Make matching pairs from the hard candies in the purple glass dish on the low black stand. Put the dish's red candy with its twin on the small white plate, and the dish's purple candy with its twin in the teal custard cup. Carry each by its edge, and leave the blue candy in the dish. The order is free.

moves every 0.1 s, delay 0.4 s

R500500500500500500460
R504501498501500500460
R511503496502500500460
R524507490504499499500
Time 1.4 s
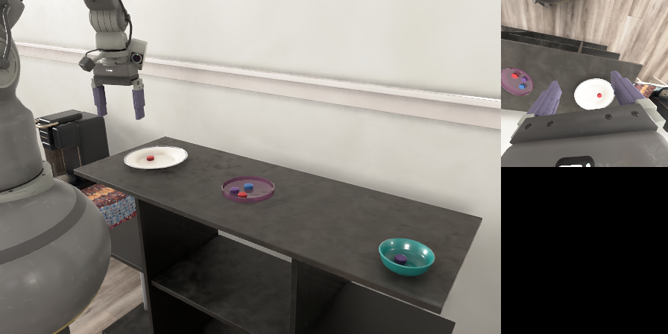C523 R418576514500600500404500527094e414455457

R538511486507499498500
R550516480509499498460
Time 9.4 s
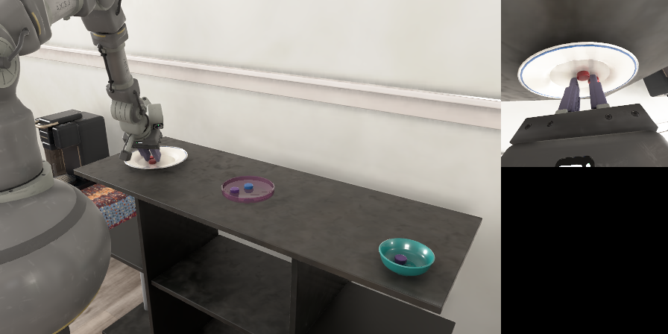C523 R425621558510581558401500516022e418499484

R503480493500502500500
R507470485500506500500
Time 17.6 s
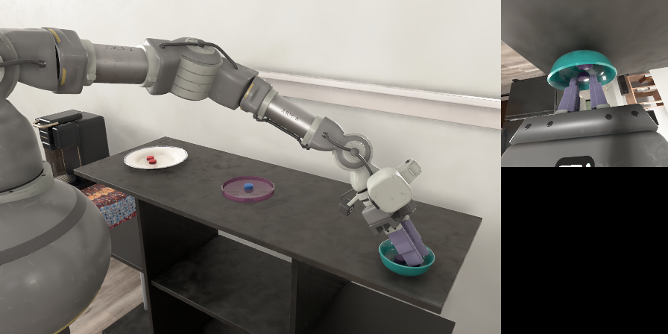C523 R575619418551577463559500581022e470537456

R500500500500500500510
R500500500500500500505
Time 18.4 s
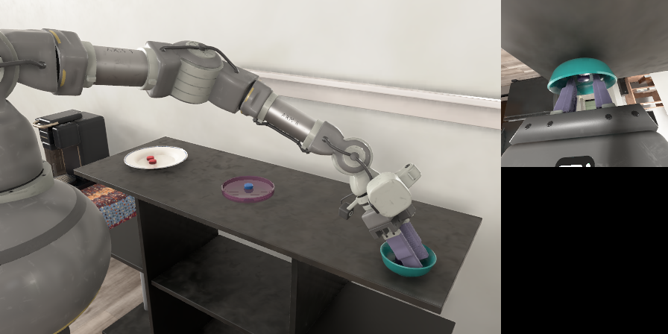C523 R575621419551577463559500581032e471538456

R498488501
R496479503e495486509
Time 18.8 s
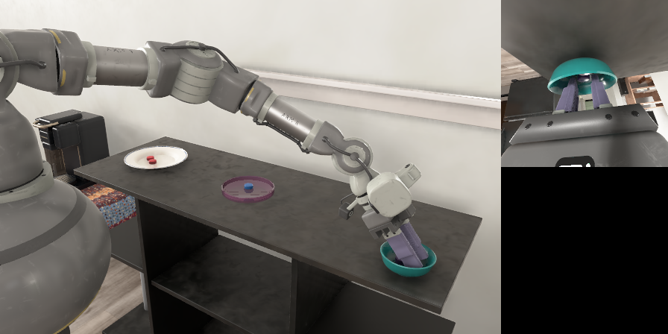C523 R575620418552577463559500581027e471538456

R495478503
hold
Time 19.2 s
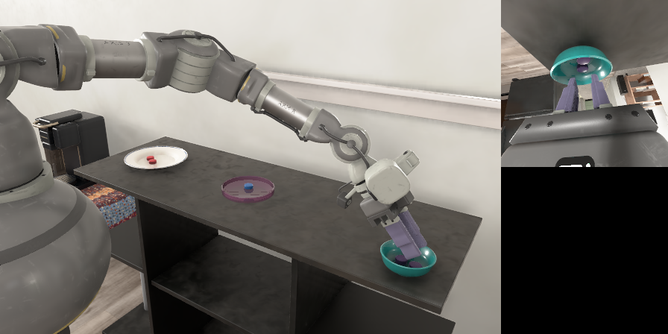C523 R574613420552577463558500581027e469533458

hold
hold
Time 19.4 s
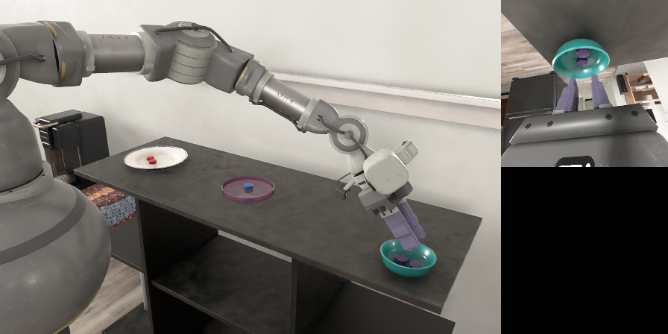C523 R573610420552577463558500581027e468530460

R496493503500500500540
R492484506500500500540
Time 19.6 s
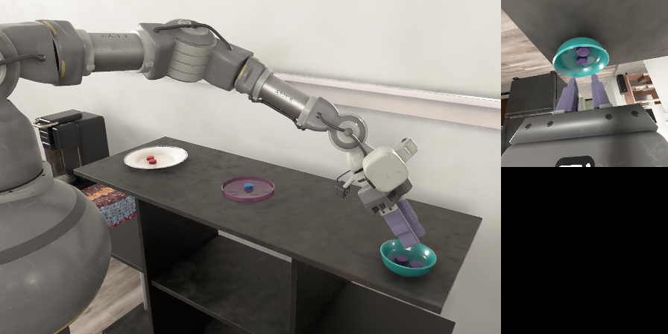C523 R573609420551577463559500581027e468529460

R484470511500500500540
R479462514500500500540
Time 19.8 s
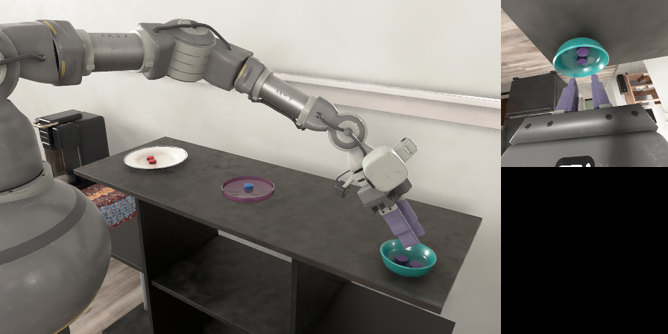C523 R573609420552577463559500581027e468529460

R479463514500500500540
R484471511500500500540
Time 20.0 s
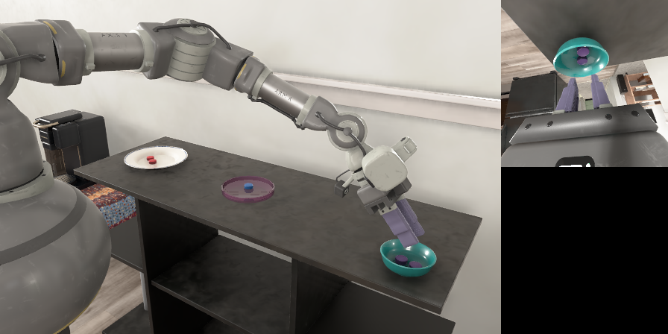C523 R572608421552577463559500581027e467528461

R491484506500501500527
hold
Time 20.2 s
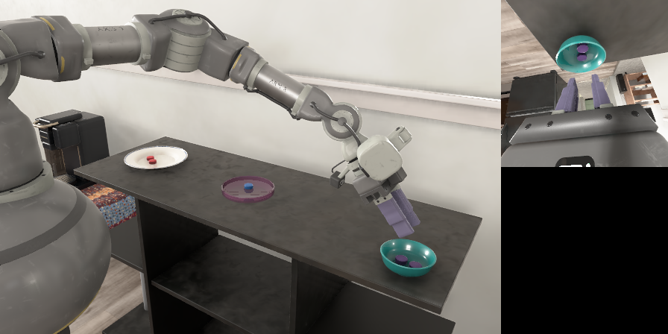C523 R569603423552577463558500581040e465524463

hold
R500500499
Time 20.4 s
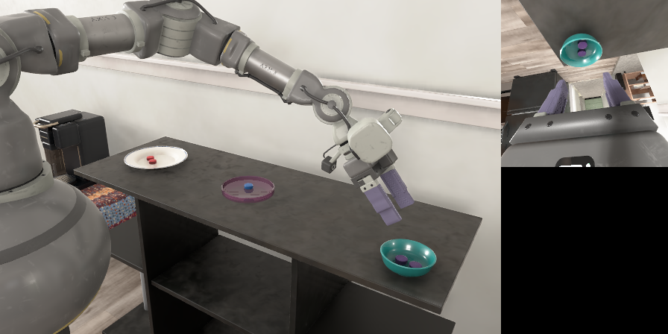C523 R566596425552577463558499581069e461518467

hold
hold
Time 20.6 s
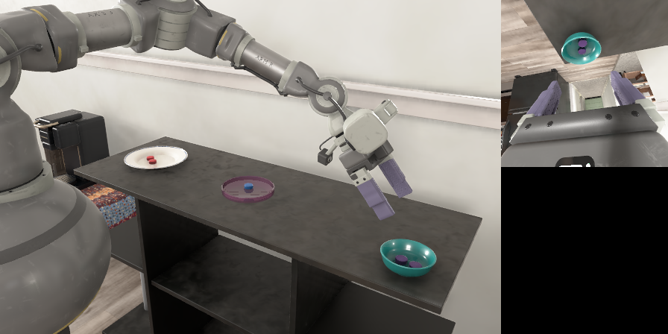C523 R564594426552577463559499581094e459515468

hold
hold
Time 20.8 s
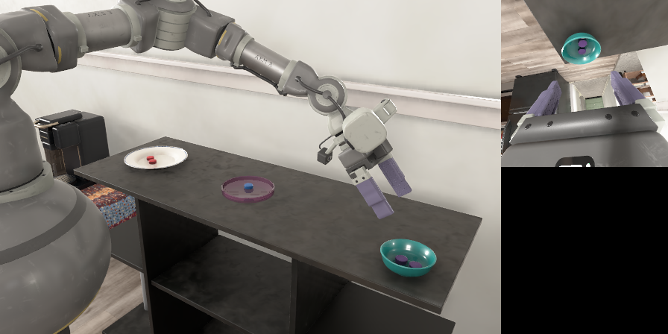C523 R564594427552577463559499581094e459515468

hold
hold
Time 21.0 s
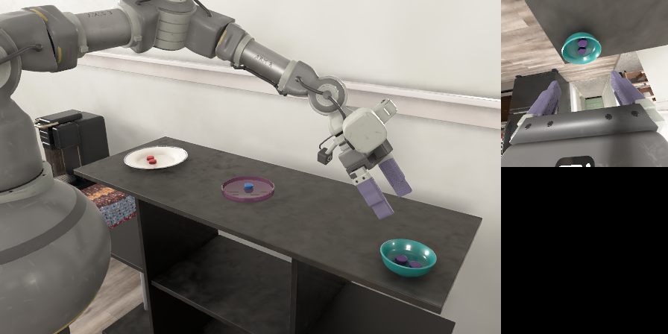C523 R564594426552577463559500581094e459515468

hold
hold
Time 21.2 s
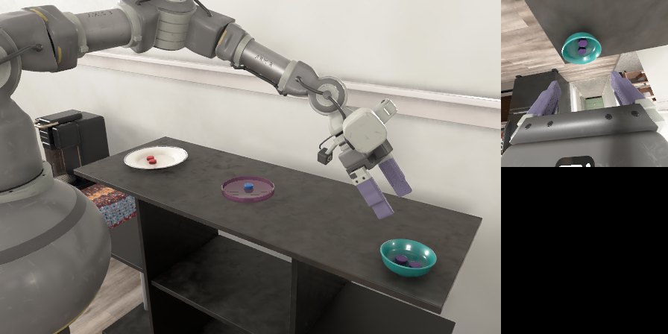C523 R564594426552577463559500581094e459515468

hold
hold
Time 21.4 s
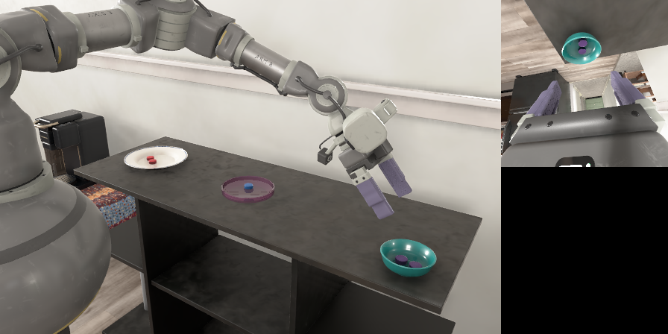C523 R564594426552577463559500581094e459515468

hold
hold
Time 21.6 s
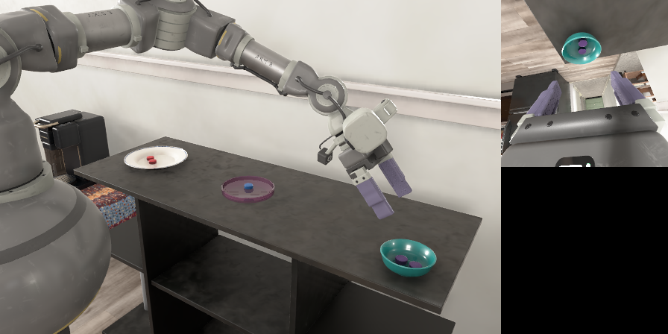C523 R564594426552577463559500581094e459515468

hold
hold
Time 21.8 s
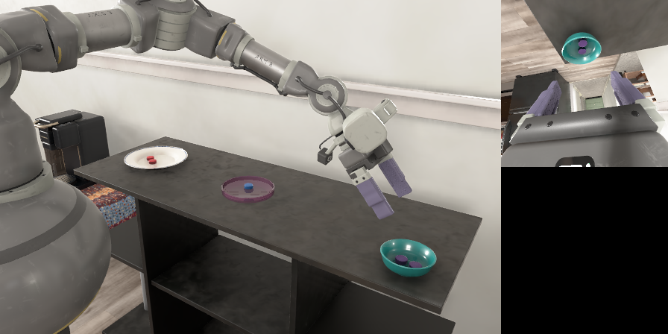C523 R564594426552577463559500581094e459515468

hold
hold
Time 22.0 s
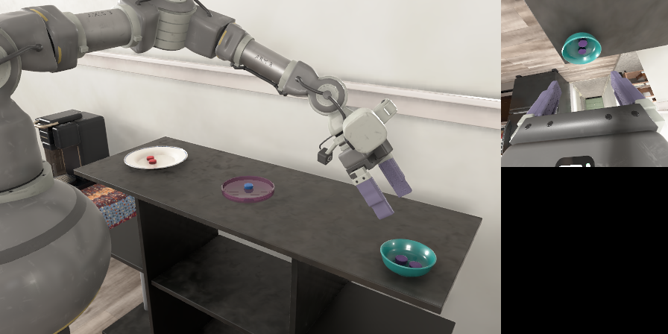C523 R564594426552577463559500581094e459515468

hold
hold
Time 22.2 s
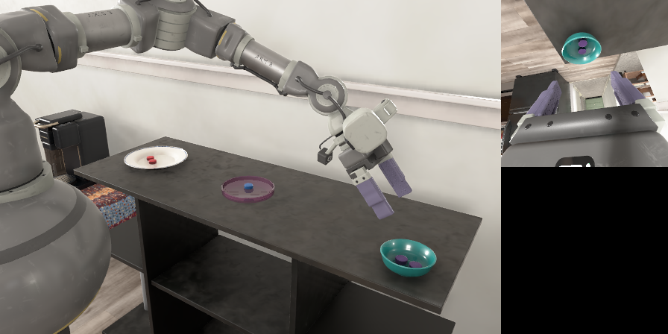C523 R564594426552577463559500581094e459515468

done
